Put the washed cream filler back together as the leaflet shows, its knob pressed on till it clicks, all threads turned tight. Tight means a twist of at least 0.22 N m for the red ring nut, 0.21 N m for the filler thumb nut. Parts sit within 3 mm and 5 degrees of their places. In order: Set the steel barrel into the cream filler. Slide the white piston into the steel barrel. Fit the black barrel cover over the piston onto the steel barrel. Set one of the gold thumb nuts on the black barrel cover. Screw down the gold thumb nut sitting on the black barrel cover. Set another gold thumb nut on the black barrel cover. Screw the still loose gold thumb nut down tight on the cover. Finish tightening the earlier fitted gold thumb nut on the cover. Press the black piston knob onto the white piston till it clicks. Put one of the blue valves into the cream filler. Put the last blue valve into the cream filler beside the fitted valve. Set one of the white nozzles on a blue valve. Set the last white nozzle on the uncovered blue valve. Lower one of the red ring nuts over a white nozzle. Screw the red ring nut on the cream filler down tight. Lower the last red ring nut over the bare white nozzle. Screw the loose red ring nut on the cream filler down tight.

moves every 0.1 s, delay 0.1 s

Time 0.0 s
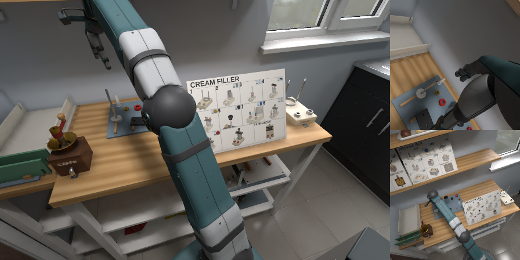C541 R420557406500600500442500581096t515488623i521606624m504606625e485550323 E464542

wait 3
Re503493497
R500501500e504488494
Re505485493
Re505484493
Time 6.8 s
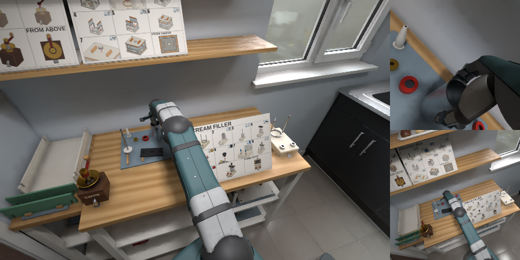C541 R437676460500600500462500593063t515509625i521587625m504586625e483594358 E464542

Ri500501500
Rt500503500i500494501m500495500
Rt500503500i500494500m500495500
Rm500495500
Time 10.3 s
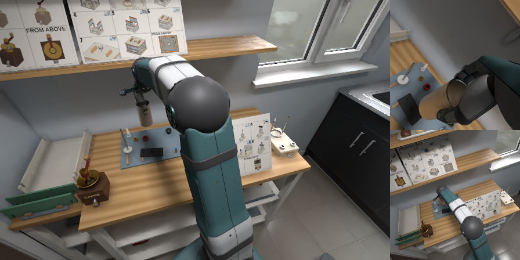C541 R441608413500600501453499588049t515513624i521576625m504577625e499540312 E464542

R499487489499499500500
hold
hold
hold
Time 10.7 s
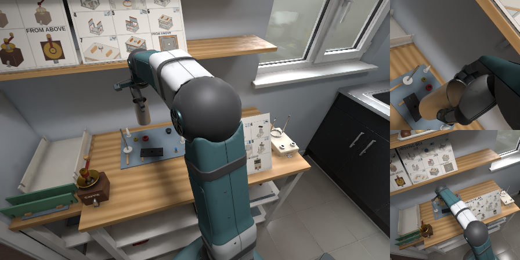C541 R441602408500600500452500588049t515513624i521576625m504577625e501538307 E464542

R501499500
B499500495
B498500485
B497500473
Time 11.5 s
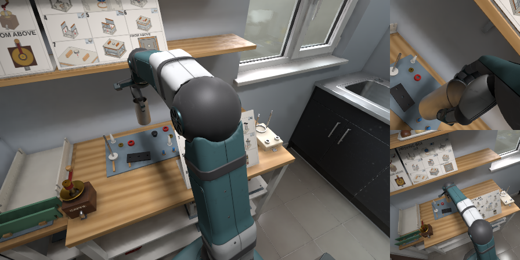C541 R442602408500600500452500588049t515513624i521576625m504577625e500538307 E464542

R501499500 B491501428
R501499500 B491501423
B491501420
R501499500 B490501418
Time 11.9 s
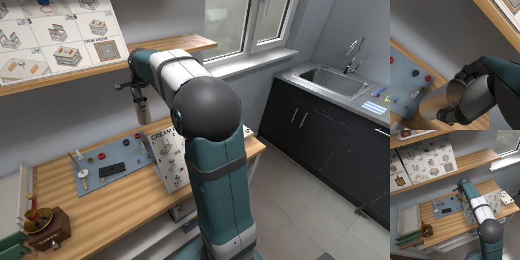C541 R442602408500600500452500588049t515513624i521576625m504577625e500538307 E464542

B490501416
B490501417
Rt500521497 B491501420
B491501424
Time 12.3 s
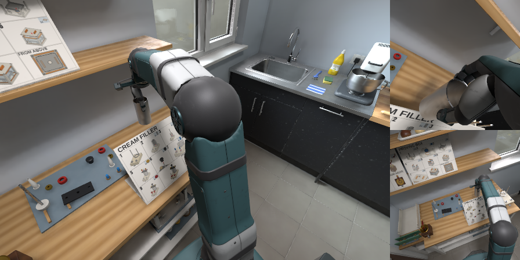C541 R442602408500600500452500588049t515513624i521576625m504577625e499538307 E464542

B492501430
B492501437
B493500444
R500499499 B494500454
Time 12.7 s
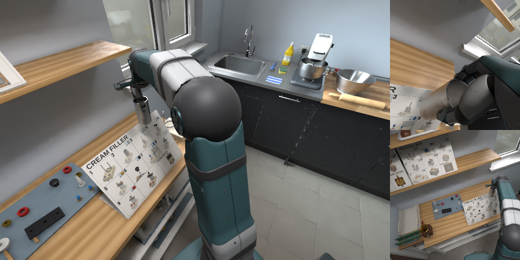C541 R442602408500600500452500588049t515513624i521576625m504577625e500538307 E464542

B496500463
R499500500 B497500474
R499500500 B499500485
R499499499 B503500493
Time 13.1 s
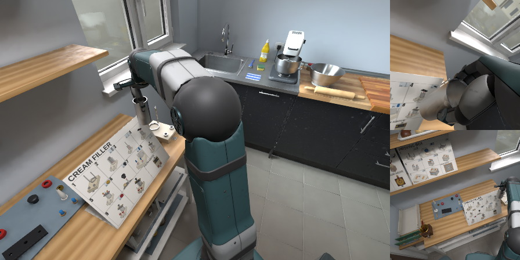C541 R441602408500600500452500588049t515513624i521576625m504577625e501538307 E464542

B514500490
B529500480
R499501504 B544499468
R499502505 B554498461
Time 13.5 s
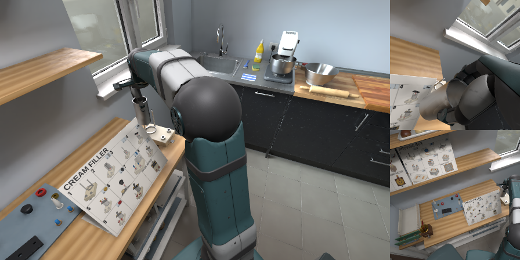C541 R441601408500600500452500588049t515513624i521576625m504577625e501538306 E464542

B558498458
B555498461
B547499467
B534499476
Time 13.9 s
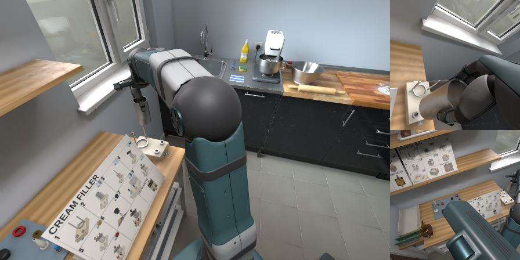C541 R442602408500600500452500588049t515513624i521576625m504577625e502538305 E464542

B519500487
R501498497
hold
hold
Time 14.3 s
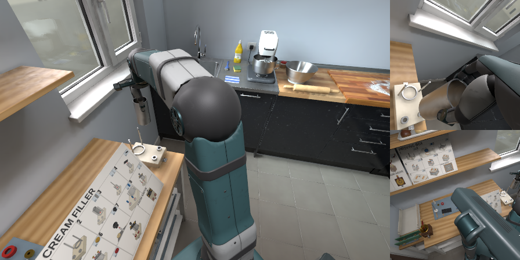C541 R441602408500600500452500588049t515513624i521576625m504577625e501538308 E464542

hold
hold
hold
R495510502500499500500
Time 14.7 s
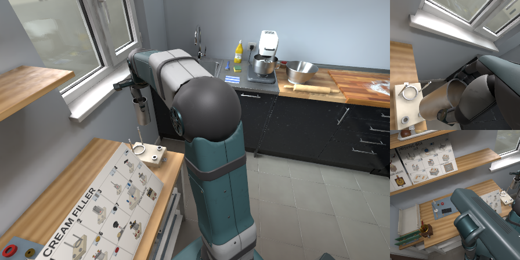C541 R441602408500600500452500588049t515513624i521576625m504577625e501538307 E464542

R489522506
R482535509500498500500
R479541510500497500500
R477544510500497500500
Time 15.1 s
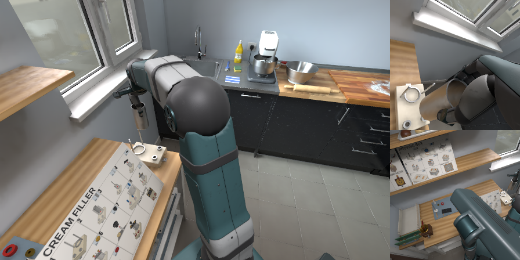C541 R436612410500600500450500587049t515513624i521576625m504577625e498540311 E464542

R477543511500497500500
R482534509
R488524506
R494511502501499501500
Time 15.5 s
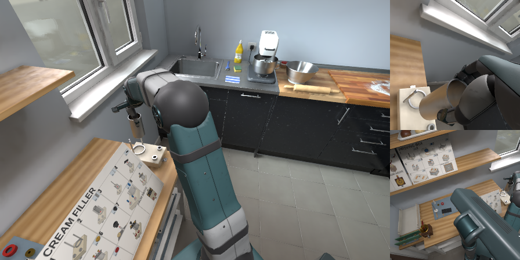C541 R428629415500600499447501585049t515513624i521576625m504577625e490547322 E464542

R497504500
hold
hold
R495508506
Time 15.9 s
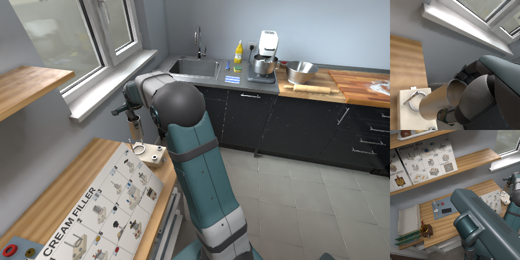C541 R427631415500600500447500585049t515513624i521576625m504577625e489548322 E464542

R490519512
R485530516
R484534517500499500500
R487534514
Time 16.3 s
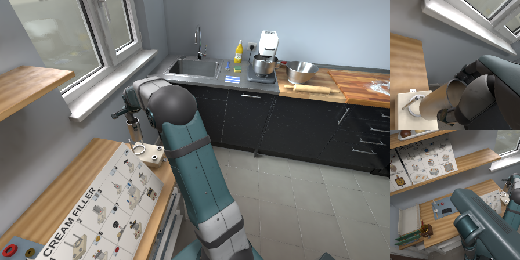C541 R422640420500600500446500584049t515513624i521576625m504577625e486552327 E464542

R491533511
R494530507
R496528504
R498528502
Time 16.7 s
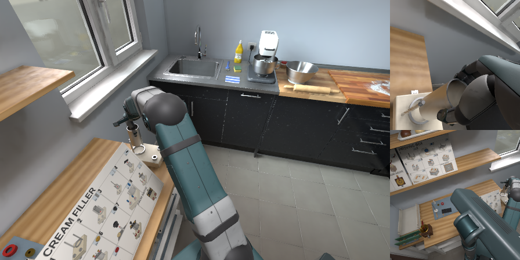C541 R418653424500600500446500584049t515513624i521576625m504577625e480561335 E464542

R499527501
R500523500t502521497i499487498m501492498
R501519499
R501514500
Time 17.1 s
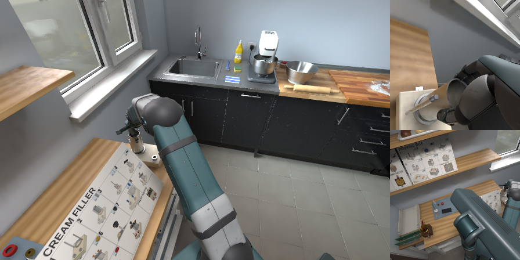C541 R418664425500600500446500584049t515513624i521576625m504577625e478566338 E464542

R501512500
R500507500
hold
hold
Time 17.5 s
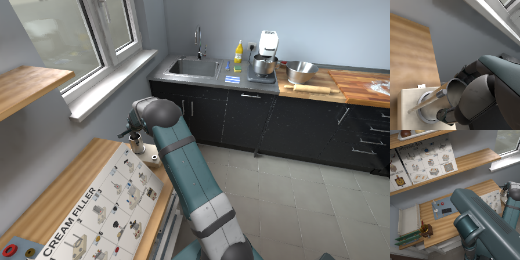C541 R418668425500600500446500584049t516513624i521576625m504577625e477568340 E464542

hold
Rt500516498i499490499m501494499
Rt500505500i500497500m500498500
Rt500499500i500501500m500501500
Rt500497500i500503500m500503500
Rt500495500i500505500m500505500
Rt500492500i500511500m500511500
Rt500495500i500509500m500508500
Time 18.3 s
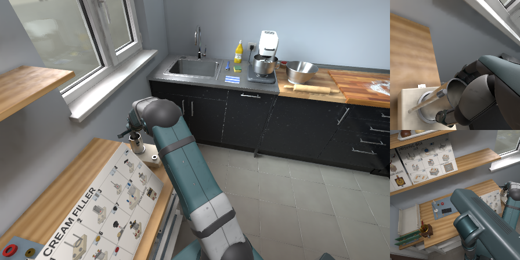C541 R418668425500600500446500584058t516508625i521581626m504581625e477568340 E464542

Rt500498500i500505500
Rt500501500
hold
R500498500
R500487500
R500474499
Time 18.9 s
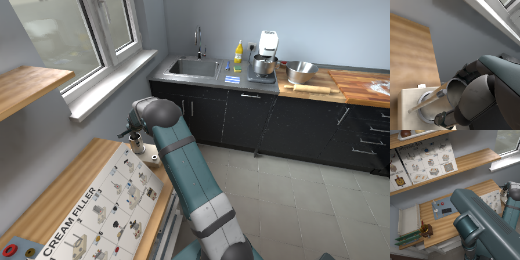C541 R418668425500600500446500584068t515505625i521588626m504588625e477568340 E464542

R497460495500499500500
R493454488500498500500
R485455474500495500500
R477461460500493500500
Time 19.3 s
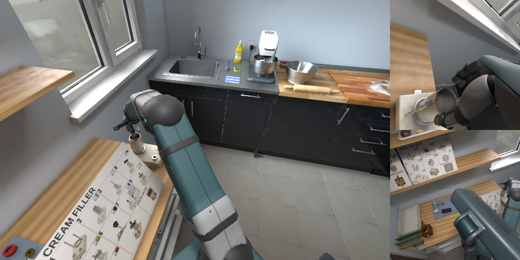C541 R417654422500600500445500583068t515506625i521588626m504588625e479561335 E464542

R472468451500491500500
R469475447499490499500
R467480444499489499500
R466484443500489500500
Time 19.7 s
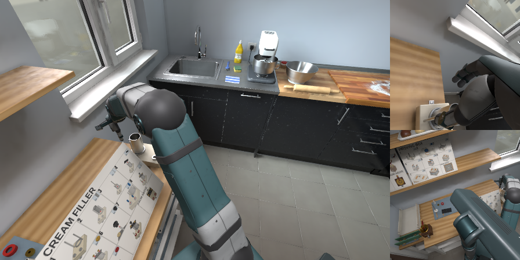C541 R406640404500600500435500576068t515506625i521588626m504588625e480552323 E464542

R466486442500489500500
R466486441499489500500
R466487441499488500500
R466487441500488500500
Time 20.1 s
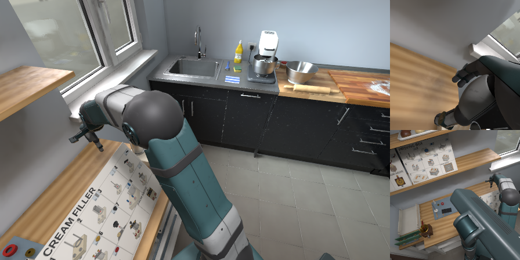C541 R393633381500600500424500565068t515506625i521588626m504588625e480547312 E464542

R466487440499488500500
R466488440499488500500
R467490440499488500500
R468491439500488500500
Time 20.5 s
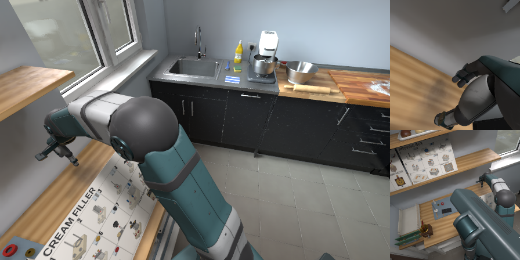C541 R378628355500600500413500549068t515506625i521588626m504588625e477545302 E464542

R470493438500488500500
R471496436500488500500
R473499436500488500500
R474501436500488500500
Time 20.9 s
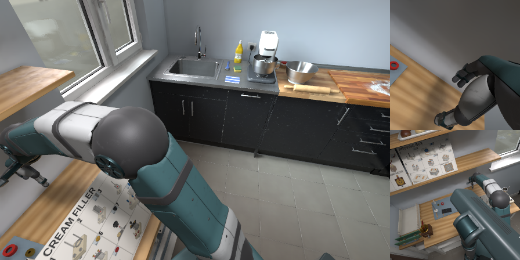C541 R368625333500600500406500534068t515506625i521588626m504588625e475545297 E464542

R476504434499488500500
R478506434499488500500
R480508434500488501500
R482510434500488501500
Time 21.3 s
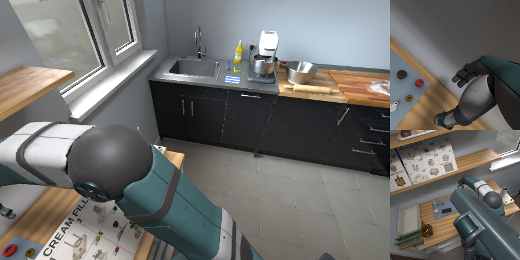C541 R358626307501600500402501517068t515506625i521588626m504588625e470547291 E464542

R483512434499489501500
R483513434499489500500
R484513435499489500500
R484513434500489500500
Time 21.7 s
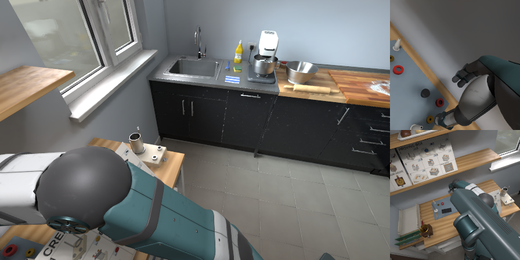C541 R350632278500600500400500499068t515506625i521588626m504588625e461552281 E464542

R485513434499490501500
R485514435499490501500
R484513435500490500500
R484513436500490500500
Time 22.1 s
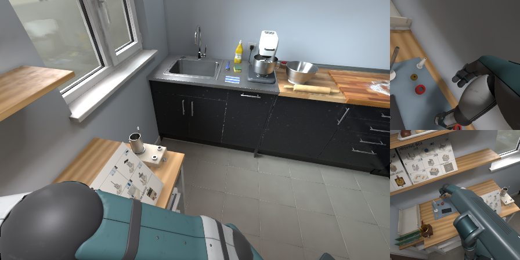C541 R344637254500600500401500486068t515506625i521588626m504588625e455558274 E464542

R485513437499491501500
R486512441499492501500
R489509454499494501500
R493507468500496500500
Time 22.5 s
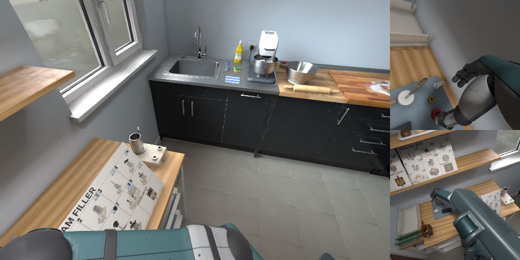C541 R337642227501600500404501472068t515506625i521588626m504588625e446573262 E464542

R497503483
hold
R500500499499500501500
hold
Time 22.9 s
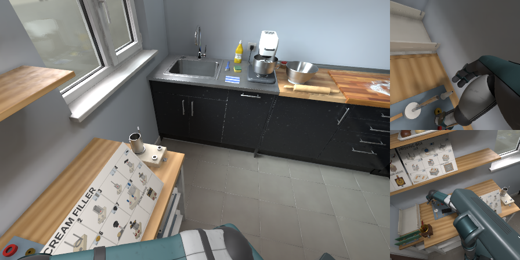C541 R336644220501600500405501469068t515506625i521588626m504588625e444576260 E464542

hold
R500499500500500500500
hold
R500505498t500511500i500489500m500488500
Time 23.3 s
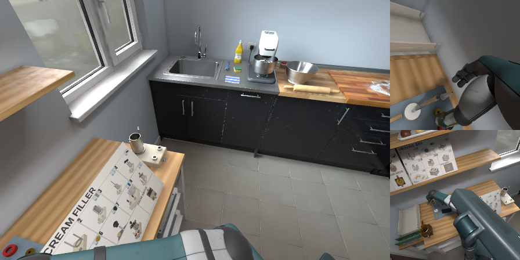C541 R335644220500600500405500469068t515506625i521588626m504588625e445575260 E464542

R500516492500499500500
R500524490500498500500t500511500i500489500m500488500
R500526494t500510500i500488500m500488500
R500525499t500509500i500487500m500488500
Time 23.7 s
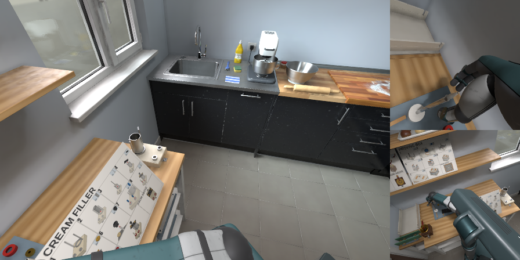C541 R335652218500600500405500468041t516518625i521575626m504573626e443579258 E464542

R500523501t500510500i500494500m500494500
R500518500t500500499i500497499
Rt500505499i500494499m500497499
R501501500t499504500i500497500m500498500
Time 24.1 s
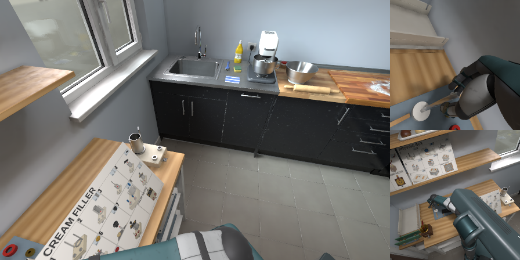C541 R335659217500600500405500468028t516524624i521567625m504567626e442582258 E464542

Rt500506499i500497499m500498499
Rt501512497i500493498m500496499
Rt500501500i500501500m500501500
Rt499498501m500501501
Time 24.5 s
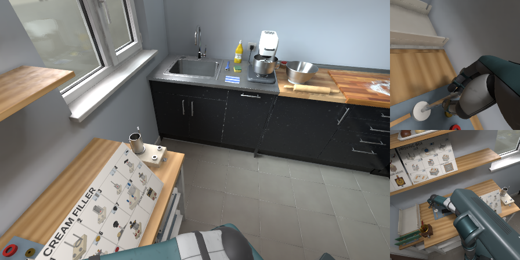C541 R335659217500600500405500468013t516534623i521560624m504563624e442582258 E464542

R500499501t499495502m500502501
hold
R500500501500500500500
R500500500
hold
Rt500506500i500496500m500495500
hold
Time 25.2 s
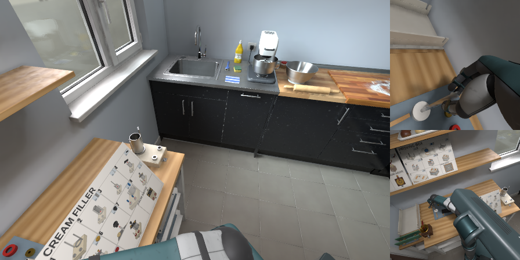C541 R335659218500600500405500468021t515529625i521564625m504565625e442582258 E464542

Rt500506500i500496500m500494500
Rt500505500i500496500m500494500
Rt500505500i500496501m500494500
Rt500505500i500496501m500494500
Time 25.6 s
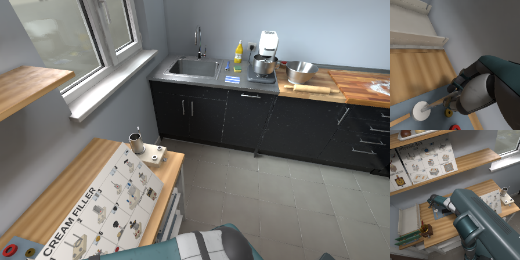C541 R335659218500600500405500468007t515536625i521559625m504557626e442582258 E464542

Rt500505500i500494500m500494500
Rt500502499m500499499
Rt500506498i500495498m500499499
Rt501511496i500494497m500498498
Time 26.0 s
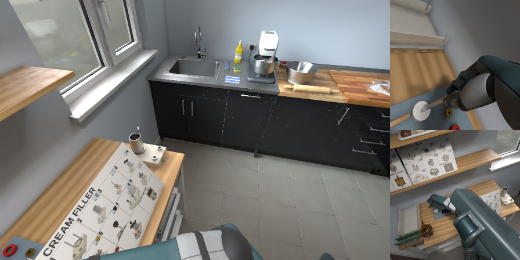C541 R335659218500600500405500468002t515537625i521556626m504553626e442582258 E464542

Rt501512496
Rt501509497i500495498
hold
Ri499494498
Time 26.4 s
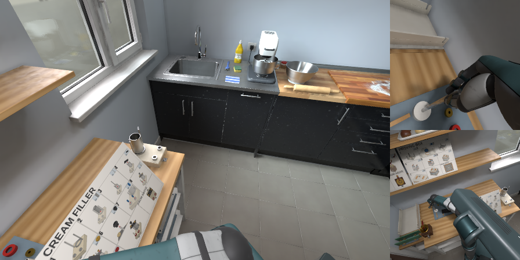C541 R335659218500600500405500468001t515539624i522556626m504553625e442582258 E464542

hold
R500498500
R501490500
R502481501
